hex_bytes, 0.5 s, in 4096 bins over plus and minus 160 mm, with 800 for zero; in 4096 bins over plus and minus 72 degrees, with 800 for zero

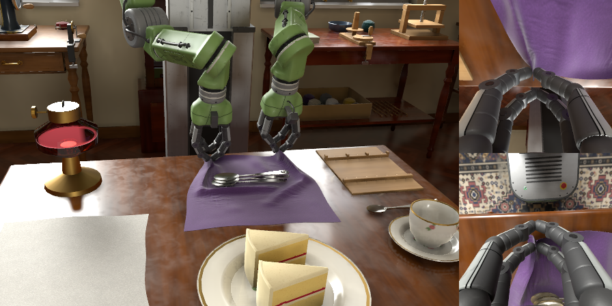R -33 463 971, -4 98 20, 98 0 17, 0, tips 18 -5 147, 18 5 148, -18 8 148, -18 -8 148. L 127 446 994, -4 98 20, -98 0 -18, 0, tips 18 3 147, 18 -12 147, -18 -3 148, -18 7 148. Base. Camera 1247, 1 43 90, 100 -3 0

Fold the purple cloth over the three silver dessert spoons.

7D5802734800800800FFF800800800800800800800800800800800800800800800800800800FFF800800800800800800800800800800800800800800800
